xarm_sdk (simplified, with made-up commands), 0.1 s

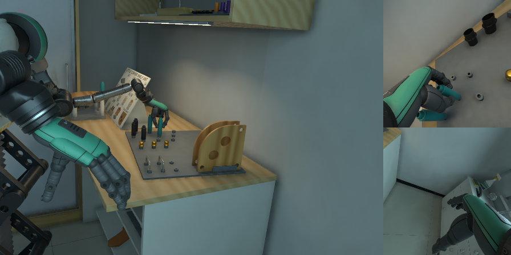R 401 -548 1035, 0 0 -100, 100 0 0, 96, tips 15 -12 123, 21 106 124, 4 106 125, -13 107 122, -28 104 102. L 558 424 868, 5 2 -100, -94 -34 -5, 15, tips 15 -32 124, 24 -61 125, 6 -62 125, -9 -40 61, -20 -39 55. Base. Camera 494 -1023 1303, 14 95 -29, 99 -12 8
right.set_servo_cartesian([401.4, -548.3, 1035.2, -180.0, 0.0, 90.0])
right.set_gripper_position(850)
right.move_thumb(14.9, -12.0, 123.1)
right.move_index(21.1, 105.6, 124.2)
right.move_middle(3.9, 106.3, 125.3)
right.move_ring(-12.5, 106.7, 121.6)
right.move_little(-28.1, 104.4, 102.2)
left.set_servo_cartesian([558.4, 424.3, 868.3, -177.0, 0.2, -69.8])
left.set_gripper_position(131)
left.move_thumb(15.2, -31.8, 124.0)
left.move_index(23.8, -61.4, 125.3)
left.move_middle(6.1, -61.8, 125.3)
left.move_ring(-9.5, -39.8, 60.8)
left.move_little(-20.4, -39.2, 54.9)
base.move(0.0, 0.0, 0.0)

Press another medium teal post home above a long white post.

right.set_servo_cartesian([401.2, -548.4, 1035.2, -180.0, 0.0, 90.0])
left.set_servo_cartesian([558.1, 423.9, 870.7, -177.0, 0.2, -69.8])
left.set_gripper_position(1)
left.move_thumb(16.0, -42.6, 120.6)
left.move_index(22.8, -56.0, 123.3)
left.move_middle(6.0, -57.1, 123.4)
left.move_ring(-9.5, -39.8, 58.7)
left.move_little(-20.4, -39.2, 53.1)
